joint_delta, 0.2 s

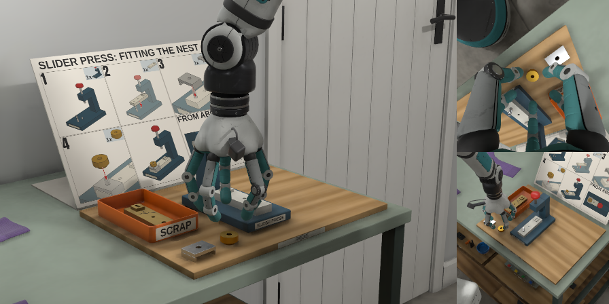R joints -2 44 106 -1 29 26, 577 19 78, 2 -1 -100, 92 -39 2, 65, tips 0 -40 147, 38 -12 147, 24 33 147, -24 32 147, -39 -13 147. Torso joints 748. Base. Camera 120 996 475, 41 -87 -28, -91 -42 -1

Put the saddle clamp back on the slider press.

R458531453505524523488t500508498i489503497m494491497r507491497l511504497 B500500500
